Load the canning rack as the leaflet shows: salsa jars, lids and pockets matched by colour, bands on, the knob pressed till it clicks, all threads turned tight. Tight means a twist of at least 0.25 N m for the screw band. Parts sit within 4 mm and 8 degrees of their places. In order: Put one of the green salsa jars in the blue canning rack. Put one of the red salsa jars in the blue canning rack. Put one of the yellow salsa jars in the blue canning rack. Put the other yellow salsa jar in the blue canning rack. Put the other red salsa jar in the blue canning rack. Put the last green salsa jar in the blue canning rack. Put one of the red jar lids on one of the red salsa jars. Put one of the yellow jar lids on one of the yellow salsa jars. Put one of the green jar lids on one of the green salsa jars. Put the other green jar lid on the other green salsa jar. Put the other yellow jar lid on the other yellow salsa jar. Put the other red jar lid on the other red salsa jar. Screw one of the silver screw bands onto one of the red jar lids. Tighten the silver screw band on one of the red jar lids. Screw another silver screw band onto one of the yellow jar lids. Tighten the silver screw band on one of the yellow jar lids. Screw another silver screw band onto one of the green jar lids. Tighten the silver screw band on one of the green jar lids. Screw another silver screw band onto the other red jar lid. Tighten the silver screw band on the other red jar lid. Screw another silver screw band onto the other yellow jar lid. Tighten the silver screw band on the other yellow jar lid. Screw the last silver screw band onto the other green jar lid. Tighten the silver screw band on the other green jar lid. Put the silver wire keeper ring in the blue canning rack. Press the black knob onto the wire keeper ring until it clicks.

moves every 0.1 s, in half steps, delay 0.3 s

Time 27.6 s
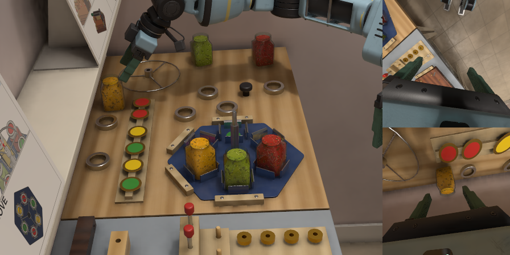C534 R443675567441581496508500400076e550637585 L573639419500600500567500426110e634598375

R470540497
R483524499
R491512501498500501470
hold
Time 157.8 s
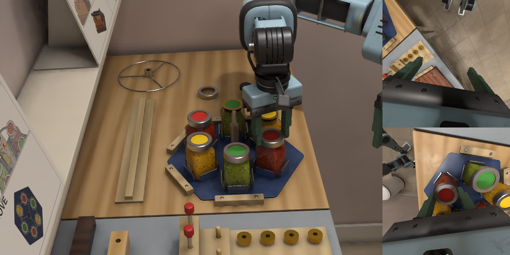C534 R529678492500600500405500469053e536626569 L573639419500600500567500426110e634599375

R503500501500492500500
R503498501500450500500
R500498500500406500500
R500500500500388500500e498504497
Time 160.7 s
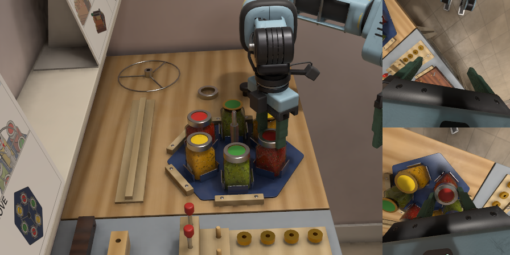C534 R529678493500600500539500408053e536627569 L573639419500600500567500426110e634599375

R500502500500610500500e498502497
R498502501500600500500
R498500501498586501500
R498500501498570501500
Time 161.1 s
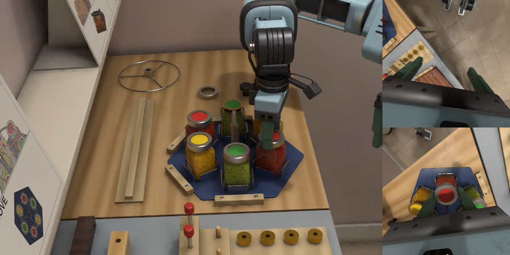C534 R529679492500600501457500410053e536626568 L573639419500600500567500426110e634599375

R497500499498556501500
R499500498500534500504
R499500498500516500500
hold
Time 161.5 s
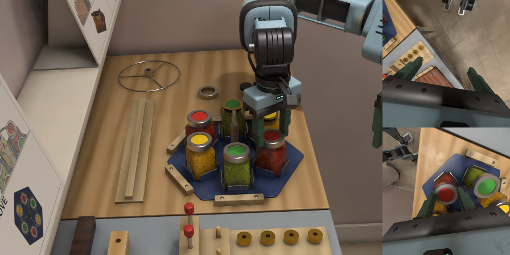C534 R529679493500600500411500454053e536626569 L573639419500600500567500426110e634599375

hold
hold
hold
R498500497500504500510
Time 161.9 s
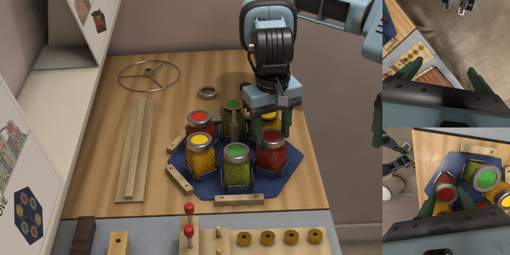C534 R529679493500600501406501467053e536626569 L573639419500600500567500426110e634599375

hold
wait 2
R501498502
R501490502
R499478503500498500500
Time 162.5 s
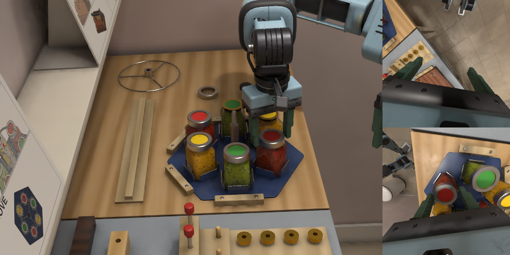C534 R529679492500600501405501468063e536626568 L573639419500600500567500426110e634599375

R497470507500490500500
R492468521500474500505
R481468545500446500500
R475474562500424500500
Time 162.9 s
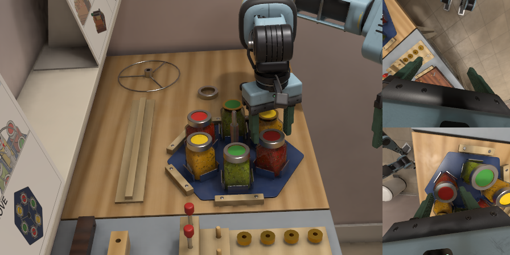C534 R529676493500600501405500468063e536625568 L573639419500600500567500426110e634599375

R474486568500416500500
R471496567500416500500
R471502567502416499500
R472504569502414499500e534534535
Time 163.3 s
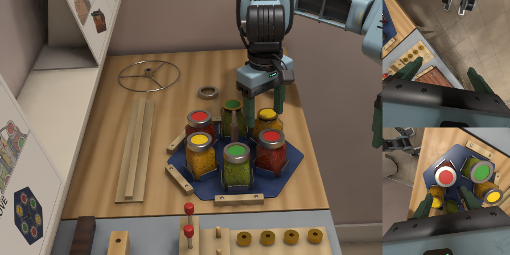C534 R525670502500600500424500436068e541629575 L573639419500600500567500426110e634599375

R472508569500414500500e536528532
R472510569501414502500
R472512569503416501500
R471514567502414499500
